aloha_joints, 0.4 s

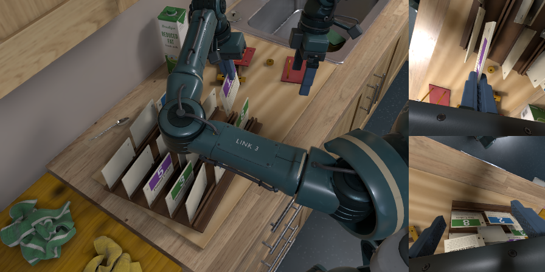R joints 118 5 -96 88 -55 77 17, 373 102 249, -9 22 -97, -88 44 18, 102. L joints 99 44 -85 83 105 -98 -2, 513 219 205, -5 -18 -98, 69 71 -16, 2. Torso joints 438. Base. Camera -187 559 878, 61 -22 -76, -43 -90 -8
[1.731, 0.762, -1.476, 1.441, 1.832, -1.705, -0.043, 0.02, 2.062, 0.094, -1.668, 1.532, -0.956, 1.339, 0.301, 0.93, 0.438, 0.000, 0.000, 0.000]

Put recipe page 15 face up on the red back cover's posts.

[1.688, 0.745, -1.434, 1.342, 1.933, -1.672, 0.023, 0.00, 1.958, 0.096, -1.551, 1.529, -1.071, 1.429, -0.518, 0.93, 0.439, 0.000, 0.000, 0.000]
